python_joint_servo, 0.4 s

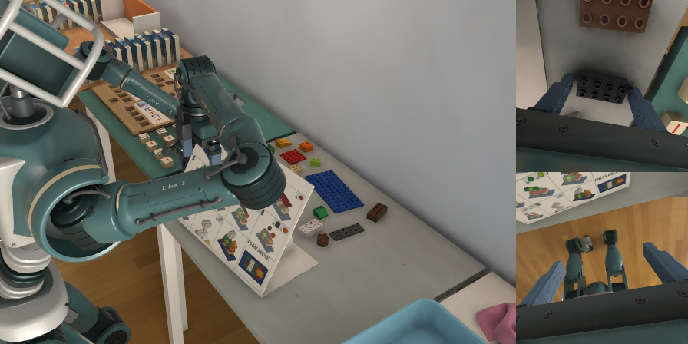R joints 116 40 -87 120 -62 97 -98, 330 -124 1112, 0 0 -100, 0 -100 0, 110. L joints 90 41 -124 84 -86 56 -139, 498 267 779, 1 0 -100, 1 100 0, 77. Torso joints 387. Base. Camera -138 -1036 1795, 46 68 -57, 83 -55 1
right.servo_j([2.032, 0.707, -1.513, 2.100, -1.083, 1.694, -1.707])
right.gripper.move(0.110)
left.servo_j([1.574, 0.710, -2.163, 1.463, -1.506, 0.980, -2.420])
left.gripper.move(0.077)
torso.move(0.387)
base.move(0.000, 0.000, 0.000)

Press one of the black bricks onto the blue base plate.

left.gripper.move(0.050)
